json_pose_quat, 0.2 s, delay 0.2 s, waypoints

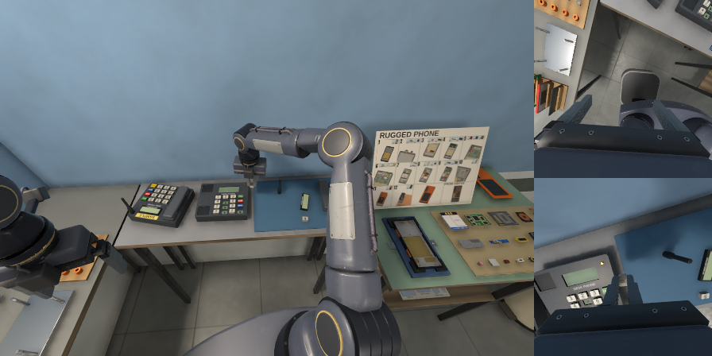R 599 -176 87, 6 -3 -100, -46 -89 0, 14. L 300 232 289, 0 0 -100, 0 -100 0, 110. Base. Camera 48 -28 702, 65 -25 -72, -35 -94 0
{"right": {"position": [0.599, -0.176, 0.087], "rotation": [0.009, 0.971, -0.237, 0.034], "gripper": 0.014}, "left": {"position": [0.300, 0.232, 0.289], "rotation": [0.001, -1.000, 0.000, 0.001], "gripper": 0.110}, "base": [0.000, 0.000, 0.000]}

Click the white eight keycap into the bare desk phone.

{"right": {"position": [0.576, -0.099, 0.086], "rotation": [0.020, 0.777, -0.629, 0.027], "gripper": 0.000}, "left": {"rotation": [0.000, -1.000, 0.000, 0.001]}}
